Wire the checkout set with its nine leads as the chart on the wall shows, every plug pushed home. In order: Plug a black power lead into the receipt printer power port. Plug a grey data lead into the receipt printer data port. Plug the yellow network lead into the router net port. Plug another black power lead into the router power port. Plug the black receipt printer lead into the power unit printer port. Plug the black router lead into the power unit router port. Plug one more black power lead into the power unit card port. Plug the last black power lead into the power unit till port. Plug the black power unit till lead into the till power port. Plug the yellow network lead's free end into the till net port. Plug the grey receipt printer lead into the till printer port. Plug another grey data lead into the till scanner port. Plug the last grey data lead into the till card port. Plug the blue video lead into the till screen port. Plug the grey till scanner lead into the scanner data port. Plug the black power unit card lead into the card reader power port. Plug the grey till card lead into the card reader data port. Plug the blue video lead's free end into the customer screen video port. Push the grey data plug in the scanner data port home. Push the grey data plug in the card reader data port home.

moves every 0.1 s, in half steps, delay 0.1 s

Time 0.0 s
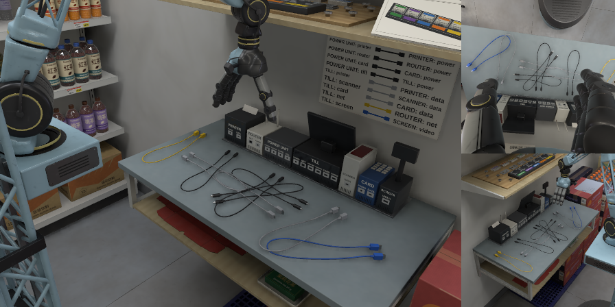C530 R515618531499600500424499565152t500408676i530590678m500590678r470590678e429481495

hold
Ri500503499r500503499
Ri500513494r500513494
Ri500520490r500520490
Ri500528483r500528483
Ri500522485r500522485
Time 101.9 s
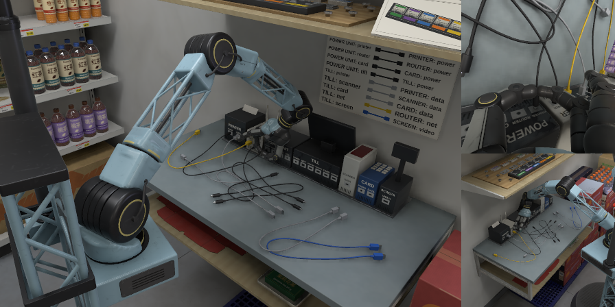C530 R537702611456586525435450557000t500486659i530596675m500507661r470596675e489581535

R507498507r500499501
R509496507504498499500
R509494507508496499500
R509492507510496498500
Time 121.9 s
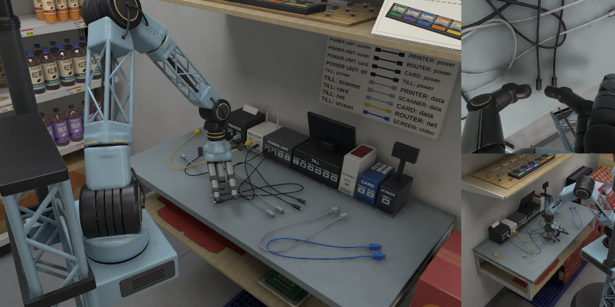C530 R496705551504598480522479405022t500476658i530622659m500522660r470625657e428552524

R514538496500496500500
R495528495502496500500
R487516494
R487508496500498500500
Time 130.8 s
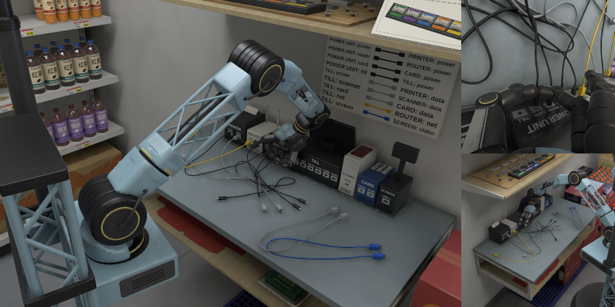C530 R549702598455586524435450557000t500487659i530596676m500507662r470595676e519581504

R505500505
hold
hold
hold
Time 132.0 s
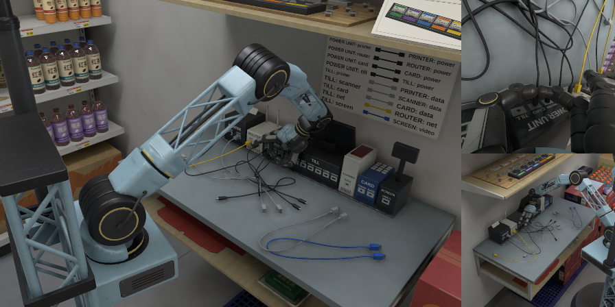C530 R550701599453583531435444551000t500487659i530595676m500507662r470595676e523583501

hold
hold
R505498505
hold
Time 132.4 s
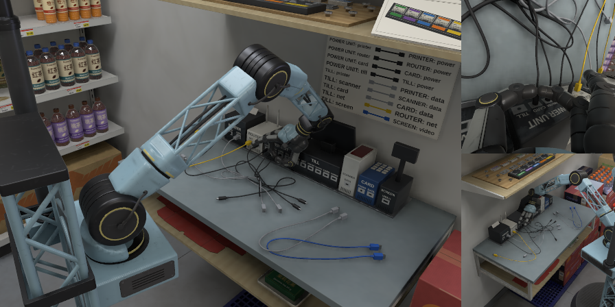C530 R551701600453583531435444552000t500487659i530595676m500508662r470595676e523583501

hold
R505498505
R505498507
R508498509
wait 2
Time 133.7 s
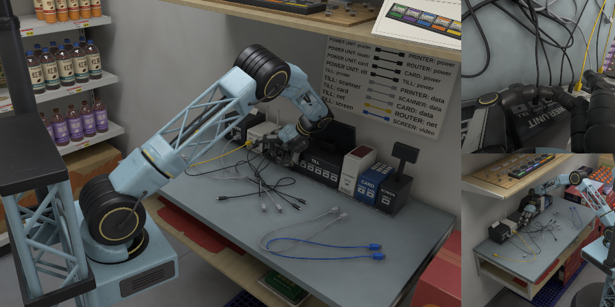C530 R551701600454583531435445552000t500487659i530595676m500508661r470595676e523583502

R498496498497498496500t500499500m500501500
R499496496497500496500t500498500m500502500
R501490494497500496500t500496500m500503500
R504480489497500496500t500494499i500510495m500508499r500510495
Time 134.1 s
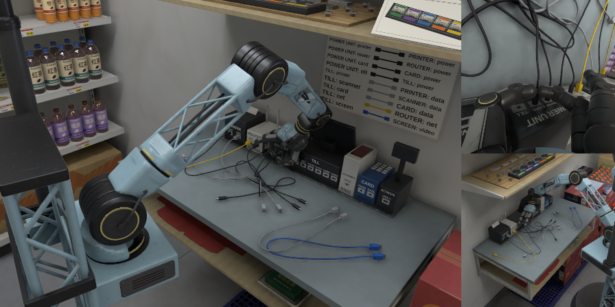C530 R551701600456585529433447553000t500485660i530595676m500509662r470595676e521581502

R510468486t500492499i500517491m500510499r500519489
R513460480498502498500t500492499i500517490m500510499r500520488
R518456471496512499500t500495499i500516489r500519487
R520458460495524497500t500498499i500514489r500513491
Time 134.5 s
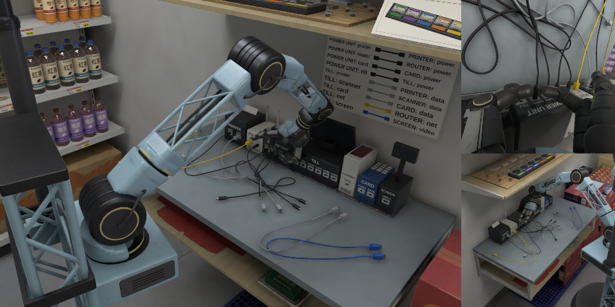C530 R553695596458586528432450554017t500478659i530609669m500518660r470610667e519577500

R516474449493540497500i500511492r500508494
R509494442491550497500i500507495r500504497
R504506437489556498500
R503510429489556498500r500502498
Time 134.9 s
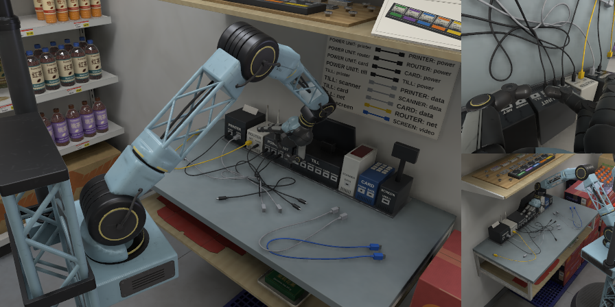C530 R556689587468588534449454572022t500476657i530624658m500522660r470623659e512566492

R506510422489554498500
R507510418491552495500i500501499e448452478
R509512418491552495500r500502498
R507514418491550495500r500503497
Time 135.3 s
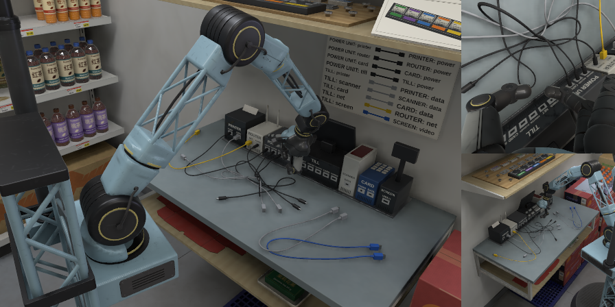C530 R558692570484591537483460590023t500476658i530623658m500522660r470623659e502555486

R509520419489550498500i500502498
R508520422489552498500
R507518428489554496500
R505514430487554496500
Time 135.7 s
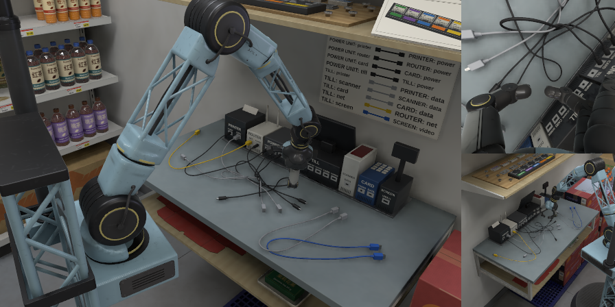C530 R560696553500594534518466592023t500476658i530623659m500522660r470622659e493548483

R506508436486556498500
R505502444486554500500
R505502455488550502500
R504510463488542502500
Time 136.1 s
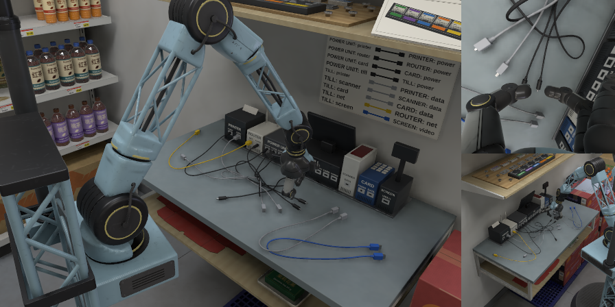C530 R561698539513596523554474580023t500476658i530623659m500522660r470622659e484545488

R504520477490528502500
R502526489494514501500
R501518496
R500506498498500500500
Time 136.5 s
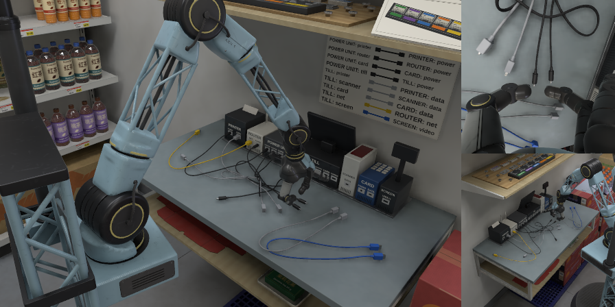C530 R562702532516598515572479566023t500476658i530623659m500522660r470622659e482546494

hold
hold
R496508511498496500500
R491518520498492502500
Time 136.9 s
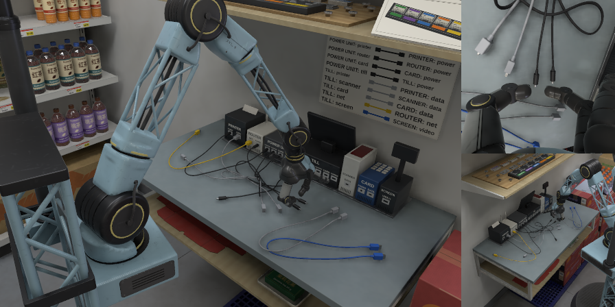C530 R562702532516598514572479566023t500476658i530623659m500522660r470622659e482547495

R486528527496486503500
R486534527495480505500
R489532520493474505500e521524527
R494530511491470508500
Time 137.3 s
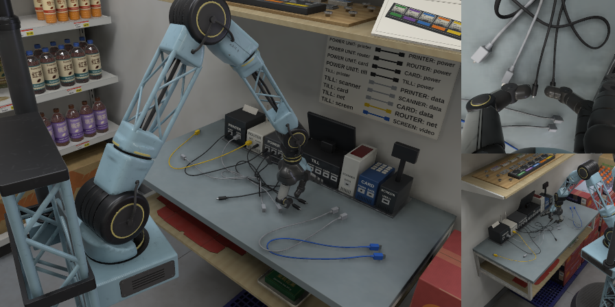C530 R559709538511599512564484576022t500476658i530623659m500522660r470622659e486551501

R499520504491470508500
R502514498491472508500
R502510498495478505500
R501508496496486503500
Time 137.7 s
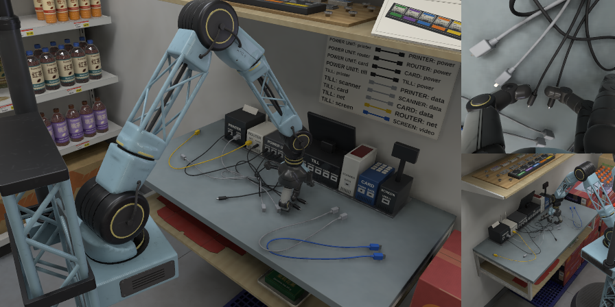C530 R559713538505600508548491587022t500476658i530623659m500522660r470622659e489554503

Rt500500501
Rt500499502
R502504500
hold
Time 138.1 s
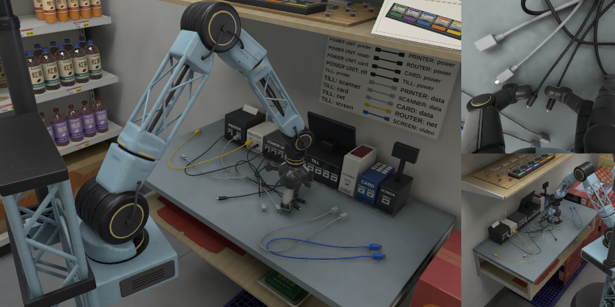C530 R559713538503600506542493590021t500477656i530623659m500522660r470622659e490555503

Rt500498503
Rt500502502i500502498m500496500r500502498
Rt500503502m500495500
Rt500503501m500495500
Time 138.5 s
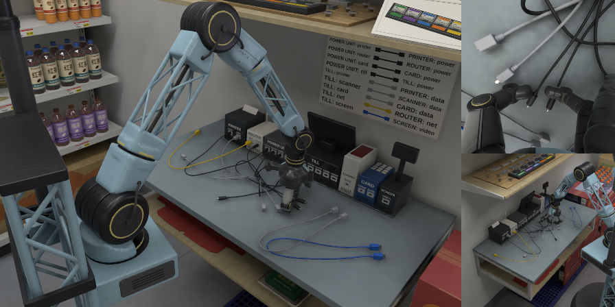C530 R559713538503600506543494590020t500478657i530623659m500521660r470622659e490555503

Rt500503501m500495500r500503497
Rm500495500
Rt500502501m500495500
Rt500503501m500495500
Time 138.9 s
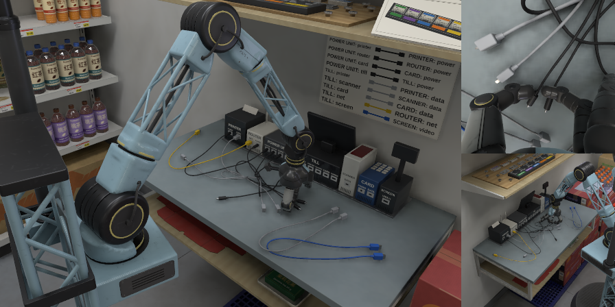C530 R559713538503600506543494590010t500481657i530622660m500515660r470621660e490555503

Rt500503501m500495500
Rt500503501m500494500
Rt500503501m500494500
Rt500499501m500499499
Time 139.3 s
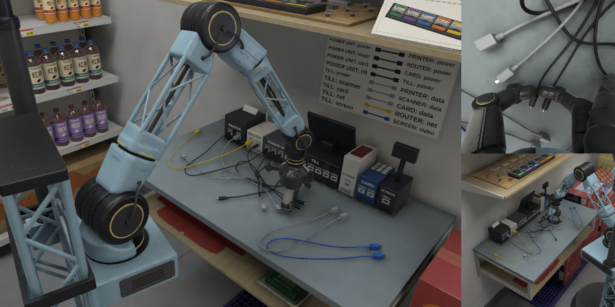C530 R559713538503600506542493590002t500484657i530622660m500510661r470621660e490555503

Rt500504498i500501499m500491494r500502498
Rt500510495i500498502m500482489r500499501
Rt500514492i500494505m500477484r500495504
R502502500t500512494i500492506m500479486r500493505
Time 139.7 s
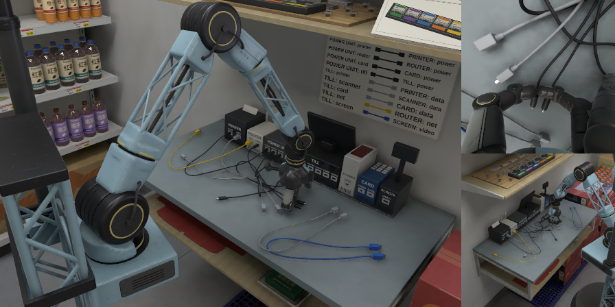C530 R559713538503600506542493590000t500485656i530621661m500508660r470620662e491555503

R502498500t500510495i500492506m500482489r500493505
R500488500t500508497m500486492r500494504
R500480498500500500500t500506498i500496503m500489494r500495503
R500472498t500504499i500498501m500492496
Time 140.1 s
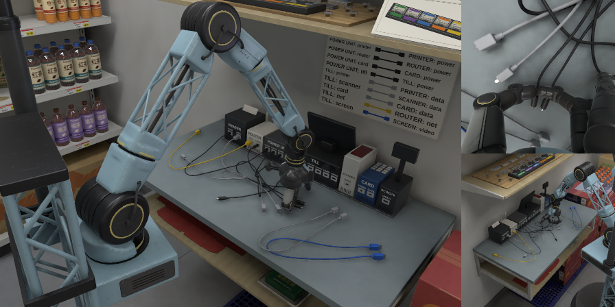C530 R559712538503600506543493590000t500486657i530613667m500507660r470612667e490555502

R500468500t500503499i500500499m500494497
R500468500i500502498
R502472500i500499500r500502499
R500482500i500499500r500503498
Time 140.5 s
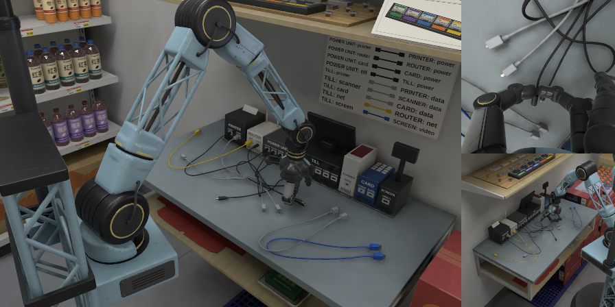C530 R559706538503600506542493590000t500485658i530611667m500507661r470608669e487551500

hold
hold
hold
hold
R499484504502494500500i500502500
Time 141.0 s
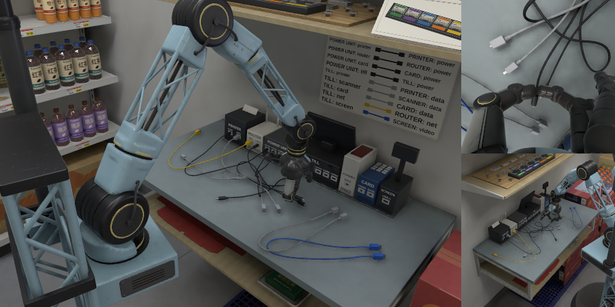C530 R559704538503600506542493590000t500485658i530610667m500507661r470611668e486551499

R496470513504488499500i500502499r500501499
R491472530510472498500i500502499r500502499
R486488549516458499500i500501499r500503498
R484494565518452499500i500502499
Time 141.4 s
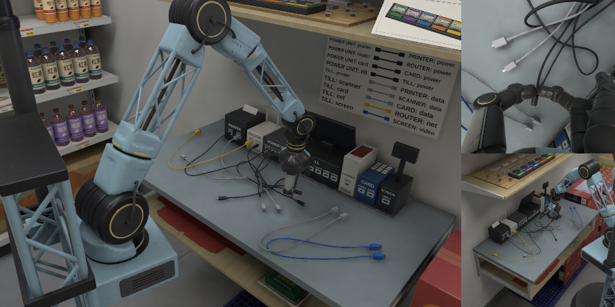C530 R558699541503599510532489594000t500485658i530612667m500507661r470612667e485548496

R482490576518452499500i500502499
R477488583518454499500r500501499
R479490586518456501500i500501499r500502499e528514496
R481494586518456501500i500501499
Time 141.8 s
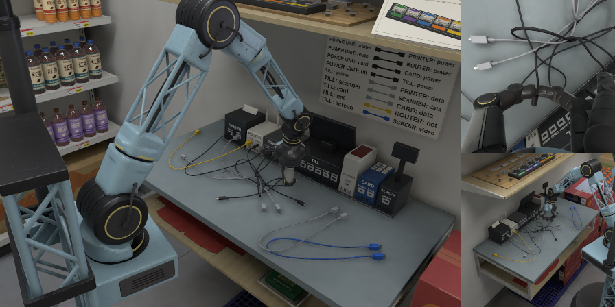C530 R554697557498597523498477597000t500485658i530615665m500507661r470614666e490549491

R483496586518454501500i500502498r500502499
R483496572520452501500r500501499
R485496557520448501500r500503497
R487496545522448500500
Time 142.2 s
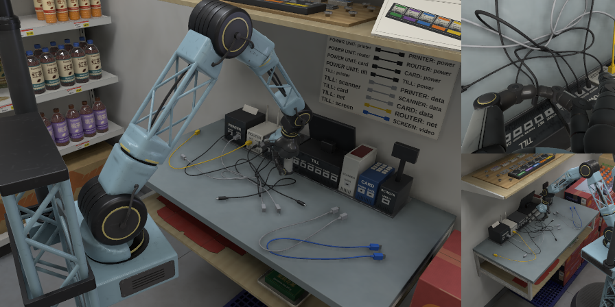C530 R549696576486593533461464585000t500485658i530616664m500507661r470616664e500556490

R494500539522448500500r500500499
R504512538519454503500
R512524539515464504500
R517528532511478502500
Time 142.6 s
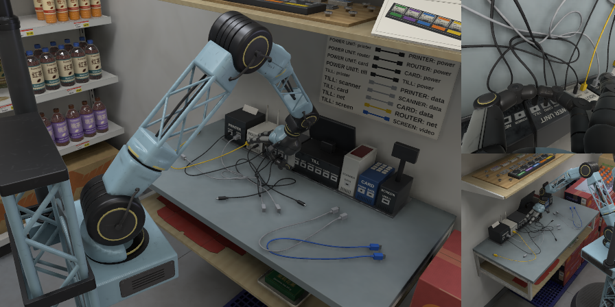C530 R548696584474589538436455563000t500485658i530616663m500507661r470617663e510562488

R516524522
R510514511502498502500
hold
Ri500499501r500499501
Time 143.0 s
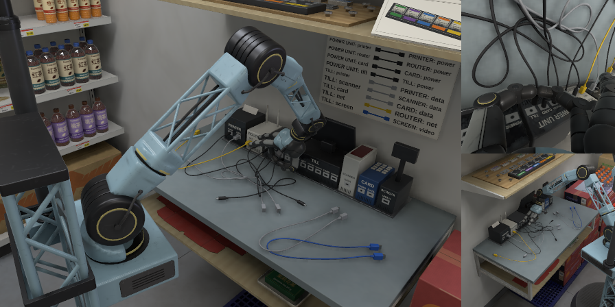C530 R551701590469587539431451553000t500485658i530616663m500507661r470617663e517570490

Ri500498501
Ri500498502r500498502
R502500502500502500500i500498502r500497502
R507500507500506500500i500497502r500497503
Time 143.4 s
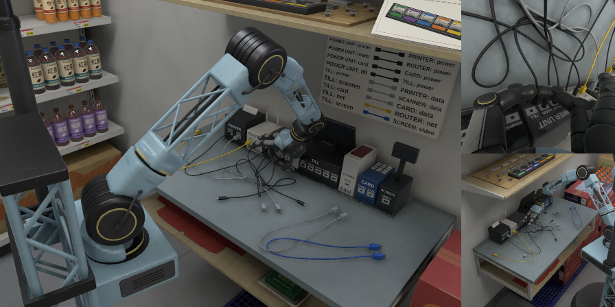C530 R551701589469586539431451553000t500485658i530615665m500507661r470616664e518570490

R512500510500508500500i500496502r500496503e496502511
R514502512500508500500i500496502r500495503
R510502513i500496503r500495503
R506502509i500495503r500495503
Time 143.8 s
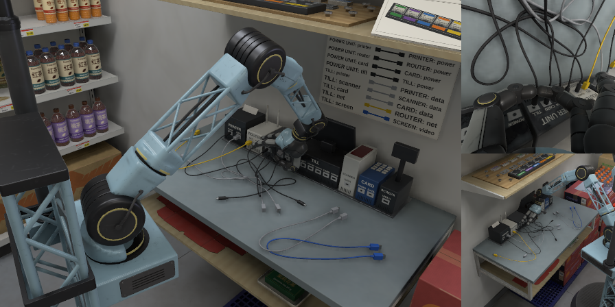C530 R553701591471586541434451557000t500485658i530611667m500507661r470611667e517571491

R503502506i500494504r500495503
R503502504i500495503r500495503
R503502506i500496503r500495503
R505500505
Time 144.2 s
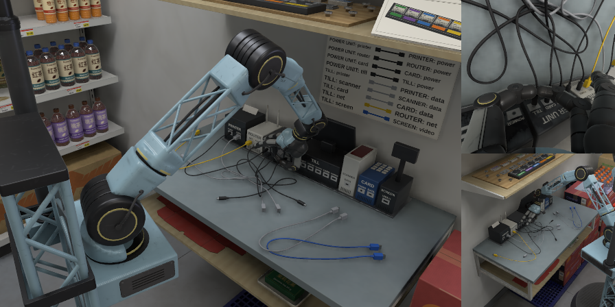C530 R554702593471586541434451557000t500485658i530605671m500507661r470605671e518572493

R505500505i500499500r500499500
R505500503i500501499r500502499
Ri500504498r500504498
Ri500505497r500505498
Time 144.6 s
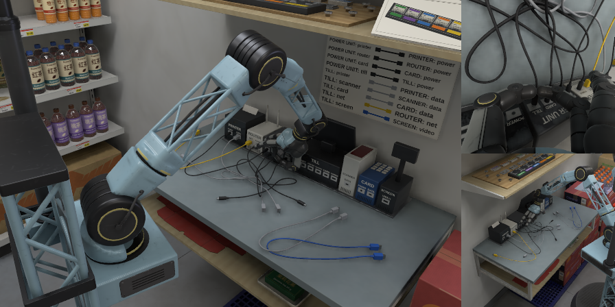C530 R554702593471586541434451557000t500485658i530603672m500507660r470603672e518572493

Rm500494497r500503498
R505498503t500505497i500500499m500493496r500500499
R509498507i500498501m500492496r500498501
R511498506t500506497i500496502m500491495r500496502
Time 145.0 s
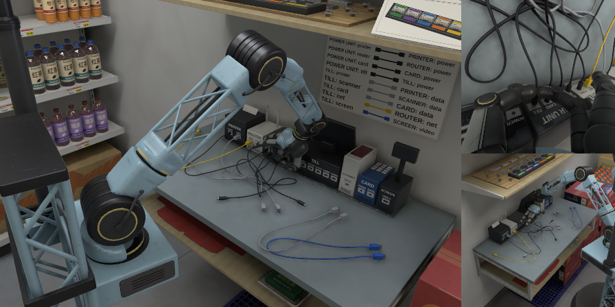C530 R554702594471586541434451557000t500485658i530607670m500507660r470607670e518572493

R511496506500496498500i500495503r500495503
R511494504499492496500t500507496i500494503m500490494r500494504
R511492506497492494500i500494503m500489494r500494503
R511492506497494496500i500494503r500494503
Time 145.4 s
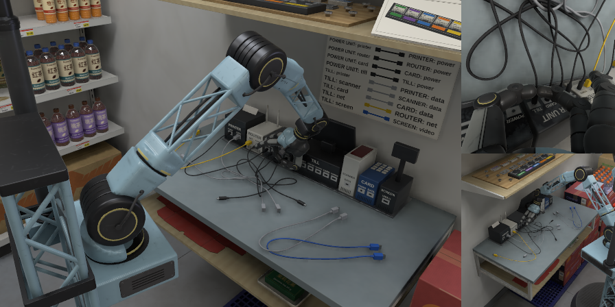C530 R555702594470587539432452555000t500485659i530602673m500507661r470602673e518573494

R511494508
hold
Rt500508495i500498501r500498501
R505496507
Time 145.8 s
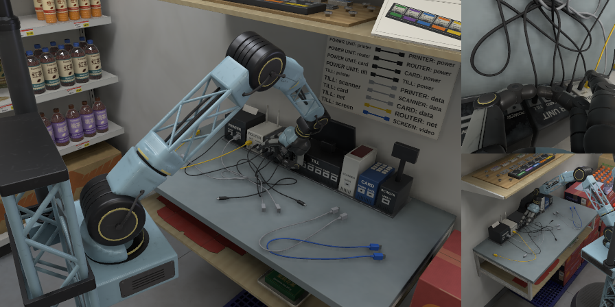C530 R557701594470588537430453554000t500485659i530596675m500506661r470597675e518574495

R507496507
hold
hold
R505496503t500507496i500502499m500491494r500502499
R500496500t500501498i500513493m500501497r500514493
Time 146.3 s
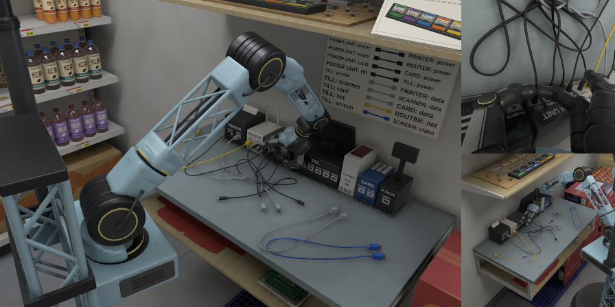C530 R557701594470588537430453554000t500485659i530596676m500506661r470596676e518574495

R498496498t500494500i500525485m500511499r500523486
R497496496t500491501i500521487m500515500r500522486
R497496494t500490500i500515489m500514501r500515489
R497496494t500495499i500508493m500507501r500509492
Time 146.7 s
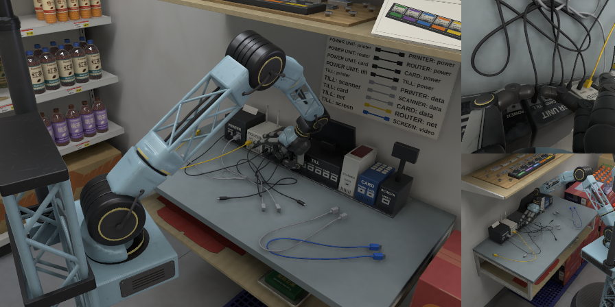C530 R556701594471588538430453554015t500479659i530618663m500517660r470618662e518573495

R499490492
R502482488i500503497r500505496
R505468481r500503497
R510458474500502500500
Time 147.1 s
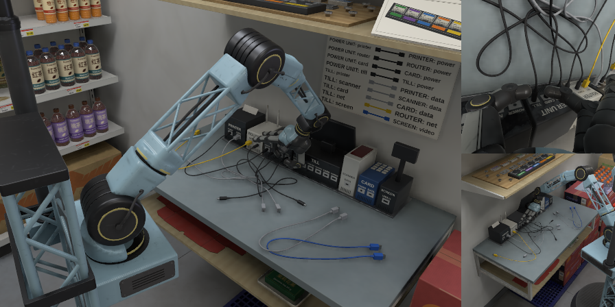C530 R556698592471588538430453554022t500476658i530624657m500521660r470621660e517571493

R515456467498510500500r500505496
R516464461496522501500r500505496
R512484451496536501500
R510502446494546501500
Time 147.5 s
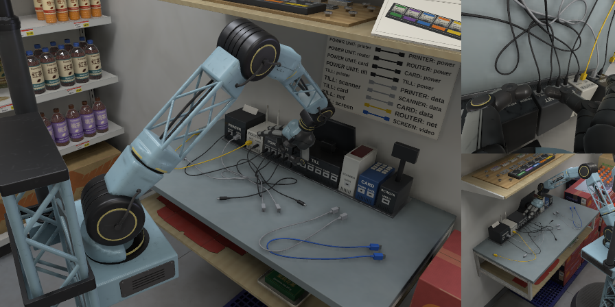C530 R559690584475588540437454563022t500476658i530624657m500521660r470623658e513565488

R509514440494552503500
R506518436494552501500
R507516430492550501500
R509514428492548501500
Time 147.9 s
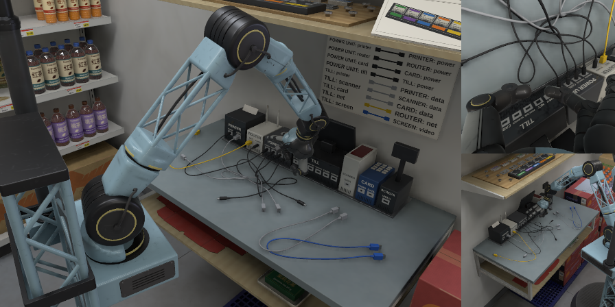C530 R561693571490590542466457583022t500476658i530624657m500521660r470625657e506556482

R509516430492548501500e461472498
R509518432492548499500
R510516438490548500500
R511514442488550502500
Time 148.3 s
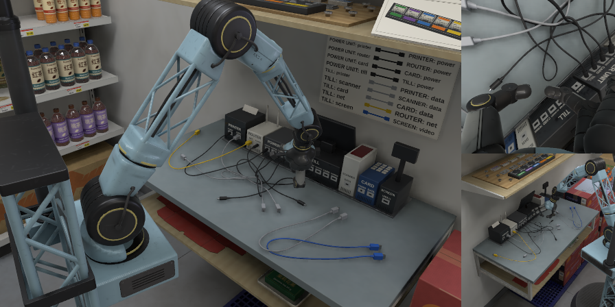C530 R564697554505592538503462593022t500476658i530624657m500521660r470625657e496550481

R510508448488552504500
R509504456488552504500
R508500460487550506500
R509498466487548506500
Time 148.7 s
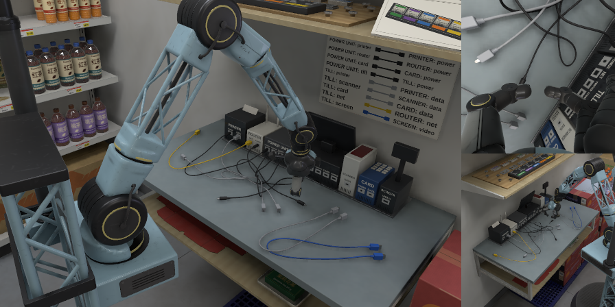C530 R566698544514595527540470587022t500476658i530624657m500521660r470625657e488547488

R507502470489544506500
R504508477489538508500
R504518485493526505500
R503524495494512503500
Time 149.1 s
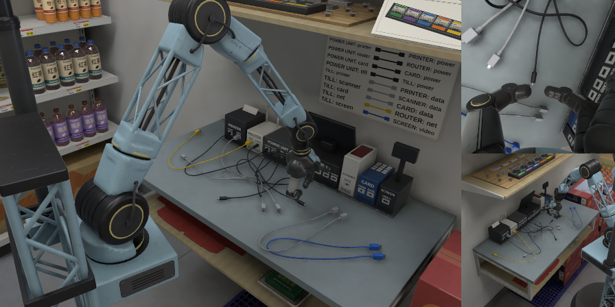C530 R567699538515597517563478574022t500476658i530624657m500521660r470625657e484548495

R502518498496504501500
hold
hold
hold
